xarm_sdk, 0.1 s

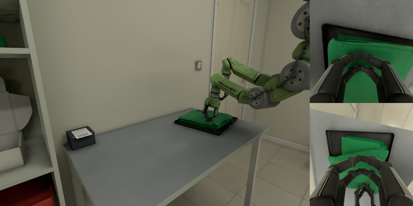R 548 -212 961, 17 0 -99, -98 -12 -17, 0, tips 19 -6 143, 18 4 144, -18 6 143, -18 -5 144. L 529 -20 865, 17 1 -99, 97 18 17, 0, tips 18 3 145, 18 -6 146, -18 -5 145, -18 4 145. Base. Camera 69 939 1232, 68 -69 -24, -71 -70 -2
right.set_servo_cartesian([547.9, -212.3, 960.9, -170.5, -1.2, -83.1])
right.set_gripper_position(0)
right.move_thumb(18.7, -6.3, 143.4)
right.move_index(18.4, 4.2, 143.7)
right.move_middle(-18.4, 5.5, 143.2)
right.move_ring(-18.4, -5.0, 143.6)
left.set_servo_cartesian([529.3, -19.5, 865.5, 170.4, 1.2, 100.4])
left.set_gripper_position(0)
left.move_thumb(18.3, 3.3, 145.1)
left.move_index(18.4, -6.0, 145.7)
left.move_middle(-18.4, -5.0, 145.3)
left.move_ring(-18.4, 4.4, 144.9)
base.move(0.0, 0.0, 0.0)

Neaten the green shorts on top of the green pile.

right.set_servo_cartesian([547.8, -212.2, 960.9, -170.4, -1.2, -83.1])
right.move_thumb(18.7, 3.7, 137.4)
right.move_index(18.4, -11.2, 134.3)
right.move_middle(-18.4, -10.5, 133.8)
right.move_ring(-18.4, 11.0, 134.1)
left.set_servo_cartesian([529.2, -19.9, 864.2, 170.4, 1.2, 100.3])
left.set_gripper_position(4)
left.move_thumb(18.3, -20.5, 131.1)
left.move_index(18.4, 29.0, 122.7)
left.move_middle(-18.4, 28.5, 123.2)
left.move_ring(-18.4, -27.1, 123.4)
base.move(0.0, -0.1, 0.0)
